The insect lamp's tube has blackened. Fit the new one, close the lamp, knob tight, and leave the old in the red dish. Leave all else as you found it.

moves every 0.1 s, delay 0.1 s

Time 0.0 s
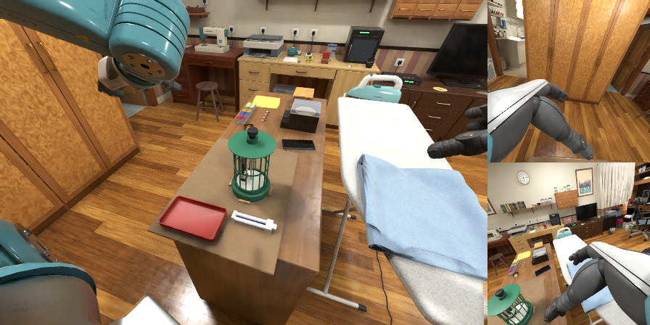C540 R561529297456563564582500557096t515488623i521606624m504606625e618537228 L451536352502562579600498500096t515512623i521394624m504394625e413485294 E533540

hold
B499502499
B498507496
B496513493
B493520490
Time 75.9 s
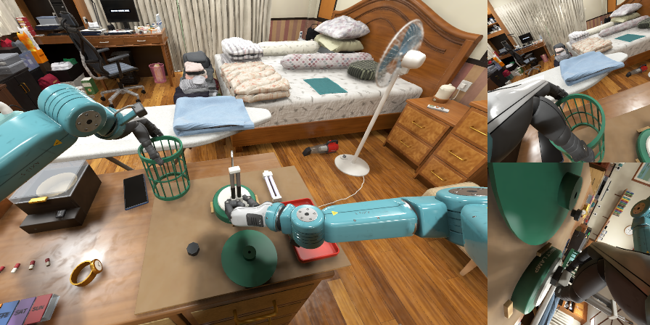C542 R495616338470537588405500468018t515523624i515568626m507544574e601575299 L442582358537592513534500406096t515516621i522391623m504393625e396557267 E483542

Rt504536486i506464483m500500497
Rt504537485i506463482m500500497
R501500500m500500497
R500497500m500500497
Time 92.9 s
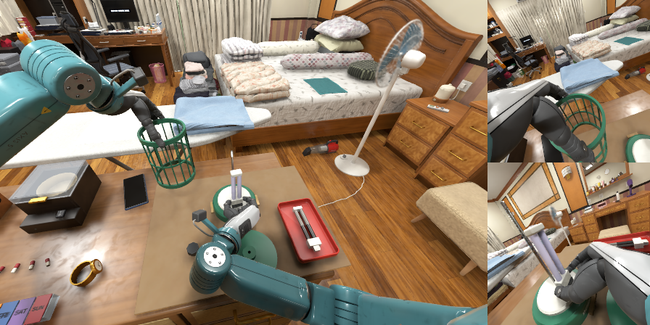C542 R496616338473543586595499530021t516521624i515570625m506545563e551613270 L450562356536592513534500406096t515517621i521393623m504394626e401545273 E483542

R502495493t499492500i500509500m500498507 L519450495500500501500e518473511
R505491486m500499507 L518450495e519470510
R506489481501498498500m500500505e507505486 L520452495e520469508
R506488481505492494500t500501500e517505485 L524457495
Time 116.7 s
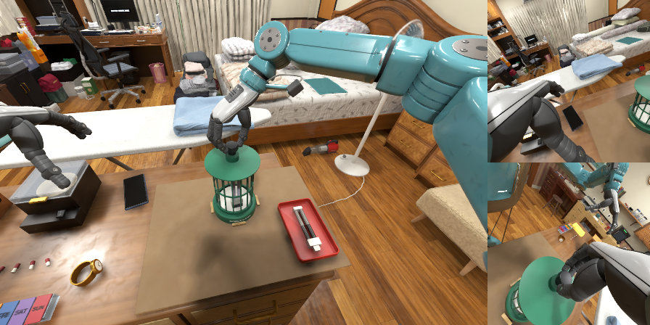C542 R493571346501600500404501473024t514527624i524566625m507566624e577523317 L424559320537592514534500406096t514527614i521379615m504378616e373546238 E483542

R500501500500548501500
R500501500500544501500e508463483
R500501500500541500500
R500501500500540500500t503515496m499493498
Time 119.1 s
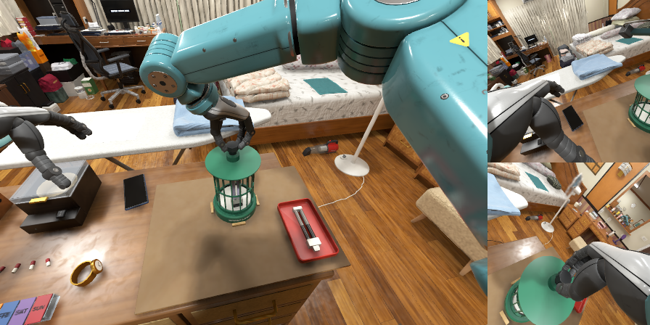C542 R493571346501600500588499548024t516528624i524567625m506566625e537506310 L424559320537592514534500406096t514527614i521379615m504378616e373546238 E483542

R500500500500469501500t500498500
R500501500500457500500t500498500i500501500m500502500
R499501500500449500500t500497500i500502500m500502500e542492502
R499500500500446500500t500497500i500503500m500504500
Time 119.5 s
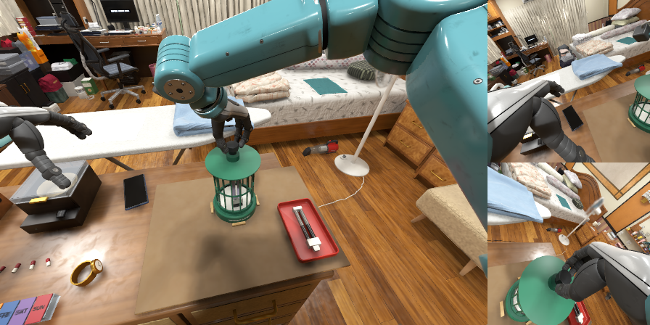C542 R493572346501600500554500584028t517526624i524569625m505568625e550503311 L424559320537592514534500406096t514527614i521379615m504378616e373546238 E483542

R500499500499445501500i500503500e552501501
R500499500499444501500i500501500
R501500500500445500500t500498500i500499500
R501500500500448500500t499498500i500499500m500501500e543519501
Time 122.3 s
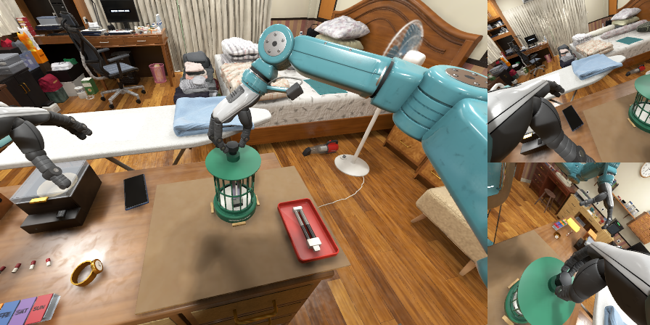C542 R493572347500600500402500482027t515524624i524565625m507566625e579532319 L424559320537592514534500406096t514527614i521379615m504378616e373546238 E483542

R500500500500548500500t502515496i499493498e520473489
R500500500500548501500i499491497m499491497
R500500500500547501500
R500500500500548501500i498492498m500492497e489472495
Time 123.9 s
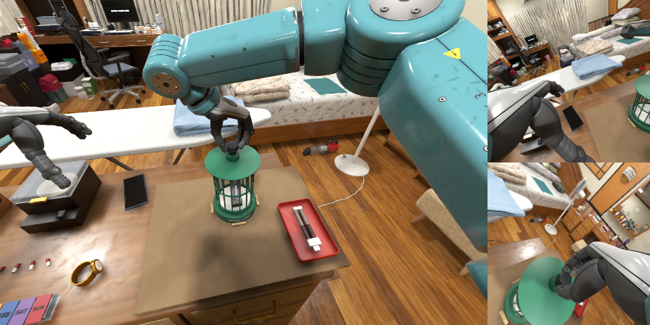C542 R493572347501600501588499547024t514525624i523564625m506564625e538512313 L424559320537592514534500406096t514527614i521379615m504378616e373546238 E483542

Rt501510498i500495499m500495498
R500500500t501508499i500496499m500496499
R500500500499498500500t500503500i499499500m500498500
R500500500499495500500t500500499i499500500m500501500
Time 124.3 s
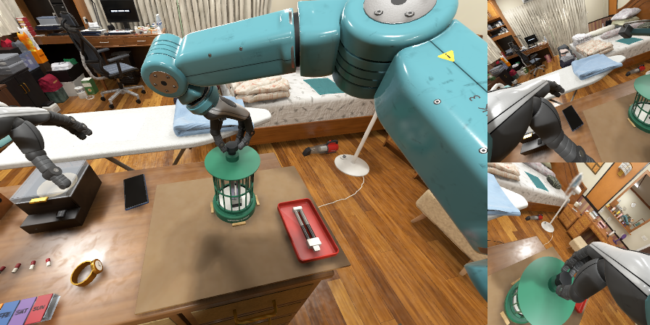C542 R493572347500600500588500547025t515525624i524565625m506565625e539512313 L424559320537592514534500406096t514527614i521379615m504378616e373546238 E483542

R500500500500484500500t500499500i499501500
R500500500500471500500t500499500i500502500m500502500
R500500501500456500500t500498500i500502500m500502500e535490502
R500500501500446500500t500496500i500504500m500504500
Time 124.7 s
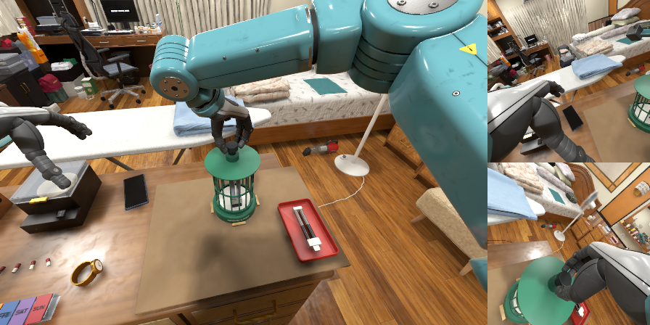C542 R493572347500600500563500578029t515523624i524567625m506567625e547509314 L424559320537592514534500406096t514527614i521379615m504378616e373546238 E483542

R501500500500441500500e554498502
R500500499499440501500t500498500i500504500m500504500
R500500499499440501500t500501500m500504500e556511499
R500500500500441500500i500502500
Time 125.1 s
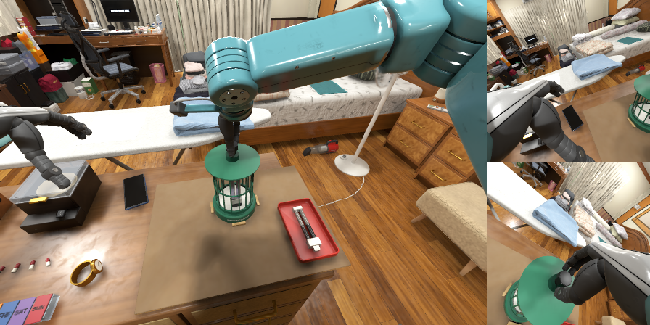C542 R493572347500600500482500598037t515520624i524571625m506571625e570511315 L424559320537592514534500406096t514527614i521379615m504378616e373546238 E483542

R501500500500445500500
R501501501499450501500e529518498
R500500502499454501500
R500500501500455501500
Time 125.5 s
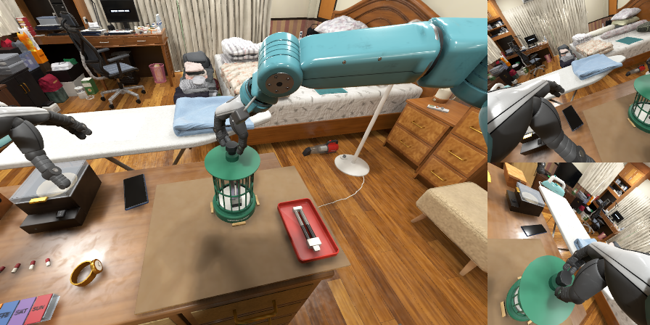C542 R493571347500600500420500560037t515521624i524572625m506573625e583518314 L424559320537592514534500406096t514527614i521379615m504378616e373546238 E483542

R500500500500455500500e501534509 Le500501500
R500500501500453500500e491546513
R500501501500449500500
R500502501500445500500
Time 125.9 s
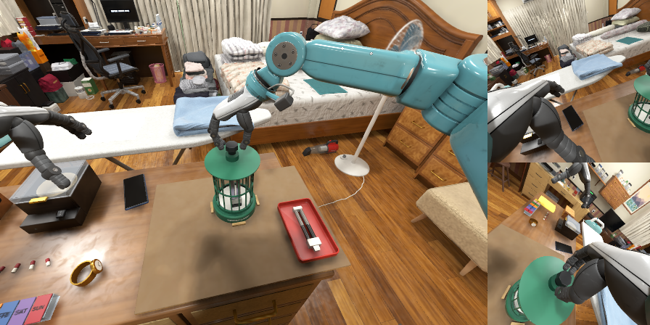C542 R493571347500600499400500496037t515521624i524572625m506573625e579533318 L424559320537592514534500406096t514527614i521379615m504378616e373546238 E483542

R499500500501441500500
R499500499500450500500
R499500499500473500500
hold
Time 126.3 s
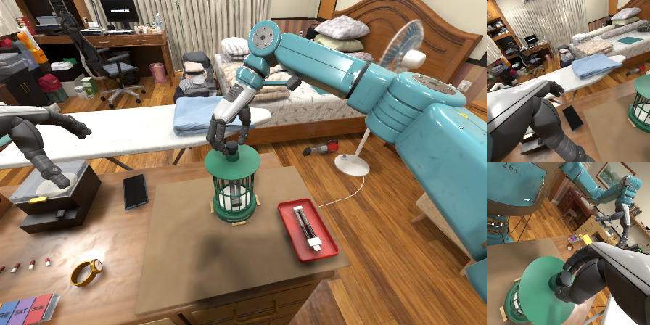C542 R493571346499600499423499436037t515521624i523572625m506573625e563537322 L424559320537592514534500406096t514527614i521379615m504378616e373546238 E483542

hold
hold
Rt500505500i500495500m500495500
R500499500500502500500
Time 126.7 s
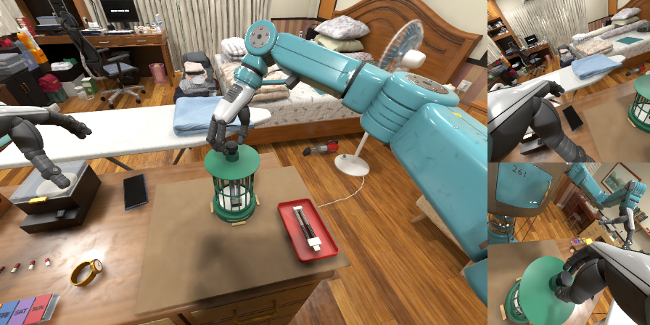C542 R493571347500600500423500436035t515522624i523572625m506572625e563536322 L424558320537592514534500406096t514527614i521379615m504378616e373546238 E483542

R500499500500503500500i500495500m500495500
R500499500500503500500t500504500i500495500m500495500
R500500500500504500500i500499500m500495500
R500500500500507500500t501500500i500499500m500499500
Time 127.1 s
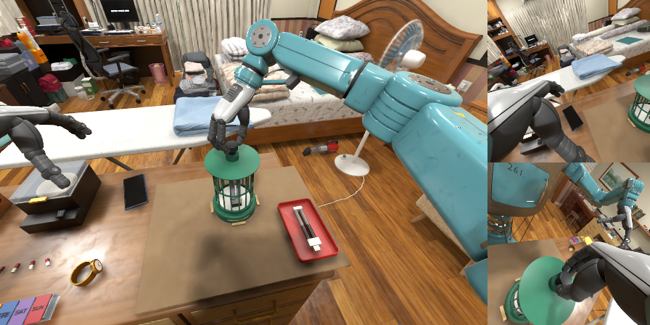C542 R493571346500600500420500439027t515526624i524567626m506567626e564536322 L424558320537592514534500406096t514527614i521379615m504378616e373546238 E483542

R501500500500516500500t501506499i500497499m500498499
R501500500500526500500t501512497i499493498m500495497
R501501501500540500500t502516496i499492498m500493497e536494493
R500500501500550500500t502514496m500493497
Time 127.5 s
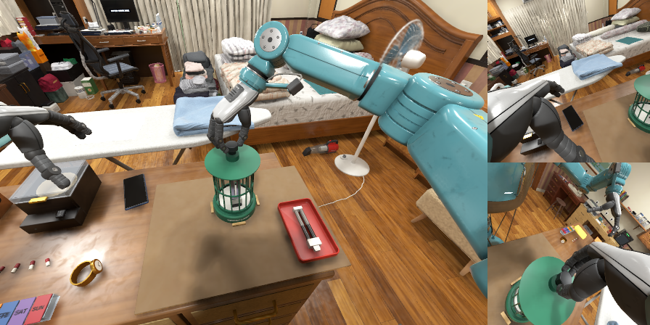C542 R493571347500600500404500472024t515527624i524566625m506567625e574536320 L424559320537592514534500406096t514527614i521379615m504378616e373546238 E483542

R500500500500553500500t502515496i499491498m500492497
R500500500500551500500
R500500500500549500500
R500500500500548501500
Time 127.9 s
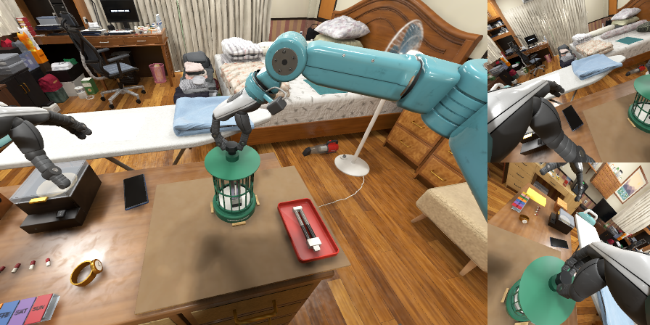C542 R493571347501600500410501544024t515527624i524566625m506566625e584529317 L424559320537592514534500406096t514527614i521379615m504378616e373546238 E483542

R500500500500549501500e491489501
R500500500500553500500
R500500501500558500500
R500500501500560500500e454485507
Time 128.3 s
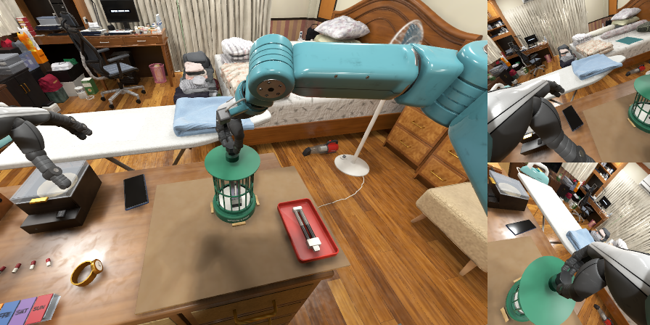C542 R493572347500600499465501594024t515527624i525566626m507566625e575525318 L424559320537592514534500406096t514527614i521379615m504378616e373546238 E483542

R500500501500561500500e448484503
R500500501500561499500e444485500
R500501500500561499500e441476492
R501501500501561499500e444474486
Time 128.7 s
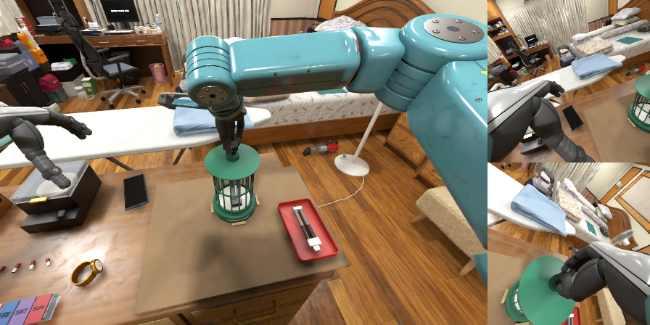C542 R493572347500600499550501587024t514527624i524565625m506566625e553517318 L424559320537592514534500406096t514527614i521379615m504378616e373546238 E483542

R501500500501558499500t504515496e450484485
R500500500501538500500e467492489
R500500500501515500500
hold
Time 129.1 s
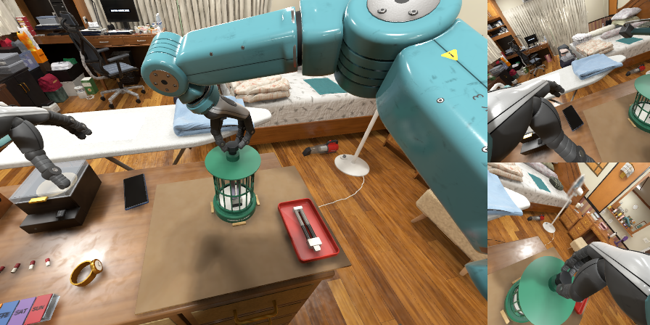C542 R493571346500600500588500547024t515527624i524565625m506566625e538511313 L424558320537592514534500406096t514527614i521379615m504378616e373546238 E483542

hold
R500500501
Rt502513497i498494498m500495498
R500500501500498500500t501505499i499498499m500498499
R500500501500495500500t500499500i500501500m500501500
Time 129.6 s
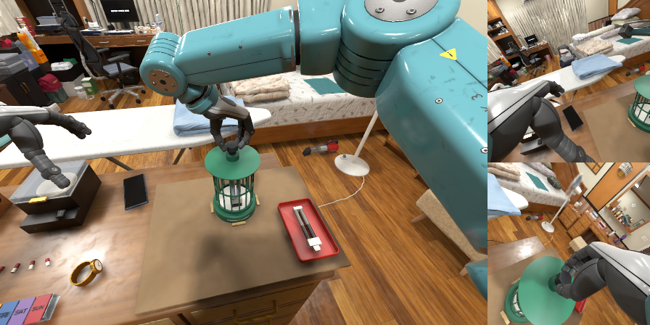C542 R493571346500600500588500548025t515526624i524566625m506566625e538511313 L424558320537592514534500406096t514527614i521379615m504378616e373546238 E483542

R500500501500484500500t500499500m500501500
R500500501500471500500t500498500i501502500m500502500
R501500500500456500500t500498500i500502500m500502500
R501500500499446500500t500495500i500506500m500505500e547493503
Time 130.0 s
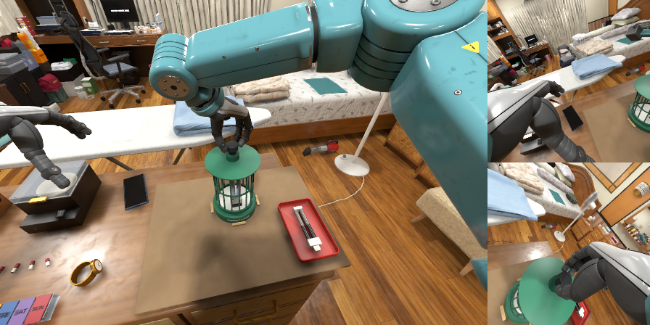C542 R493571347500600500563499578029t516524624i525568625m506568625e548509314 L424558320537592514534500406096t514527614i521379615m504378616e373546238 E483542

R501500499499440500500
R500500499500439501500t499497500e557503500
R500501500500439501500t499500500
R500500500499439500500m500501500
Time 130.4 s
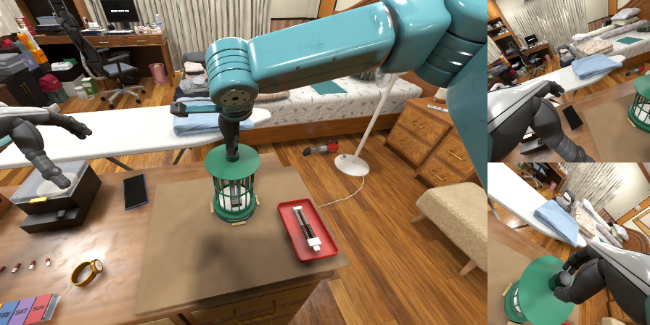C542 R493572347500600500480500598038t515520624i524573626m506572625e570511315 L424559320537592514534500406096t514527614i521379615m504378616e373546238 E483542

R500500500499444500500t500501500e541521498
R500500501500451501500
R500500501500454501500
R500500501499455501500
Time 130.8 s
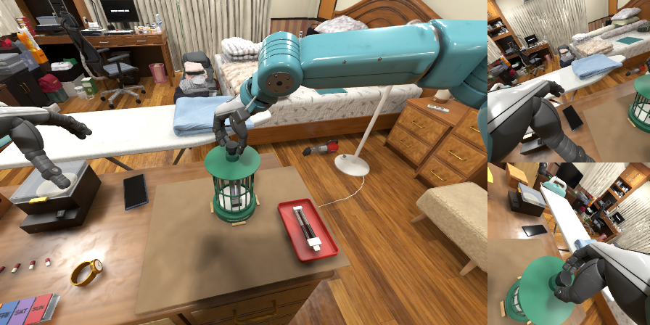C542 R493571346500600500419500558037t515521624i524573626m506573625e583519314 L424559320537592514534500406096t514527614i521379615m504378616e373546238 E483542

R500500501500454500500e498532509
R499500501500452500500e488545513
R500501500500448500500e475542514
R501502500500444500500
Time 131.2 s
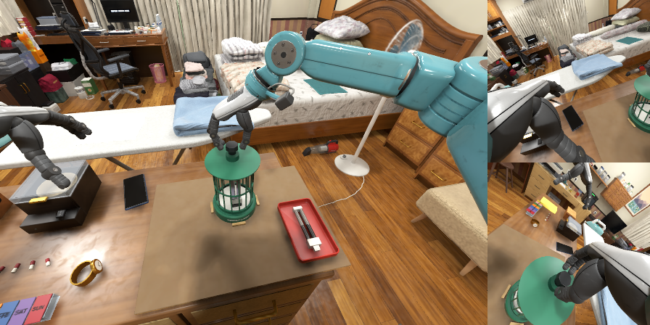C542 R493571347500600499400500493037t515521624i524573625m506573625e579535319 L424558320537592514534500406096t514527614i521379615m504378616e373546238 E483542

R500500500501441500500
R499500499500448500500
R499500499500470500500
R500500500
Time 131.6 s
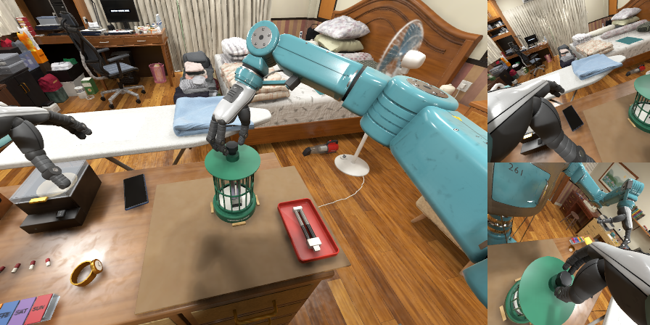C542 R493572346499600499427499432037t515521624i524573626m506573625e561538322 L424559320537592514534500406096t514527614i521379615m504378616e373546238 E483542

R501499500501499499500
hold
Rt500505500i499495500m500496500
R500500501500501500500i499494500m500495500
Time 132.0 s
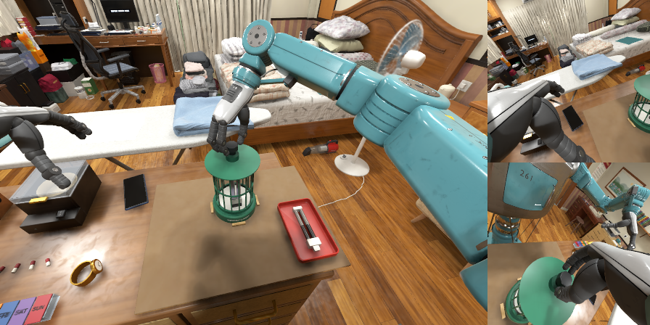C542 R493571346500600500427500431036t515522624i524572626m506572625e561538322 L424559320537592514534500406096t514527614i521379615m504378616e373546238 E483542

R500500501500502500500t500505500
R500500501500503500500t500504500i500494500m500495500
R500501500500503500500t500501500i500499500m500495500
R500501500500505500500t500499500m500495500
